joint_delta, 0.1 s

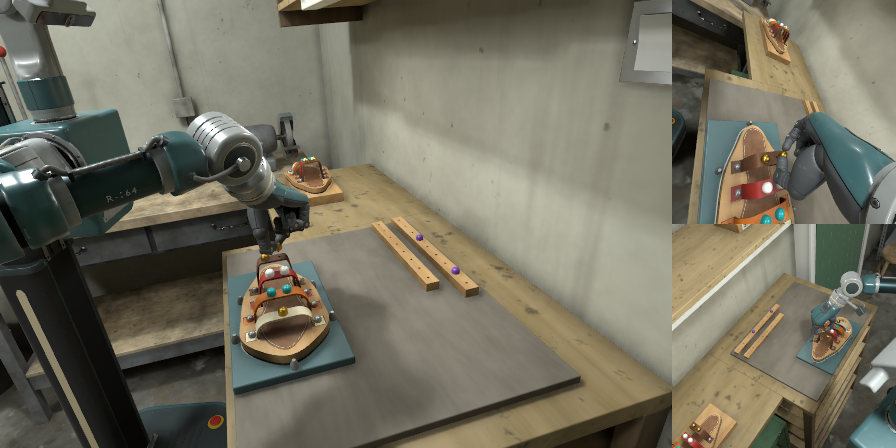R joints 112 73 -105 114 116 -60 -32, 456 -193 113, 2 0 -100, 38 93 1, 3, tips 18 33 107, 18 58 108, 6 44 67, -10 42 60, -21 40 54. Torso joints 611. Base. Camera 559 -780 415, -1 91 -41, 100 -2 -8

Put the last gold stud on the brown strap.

R498500499500499502499497t500502499i500497498m500500499r500500500l500500499 B500500500
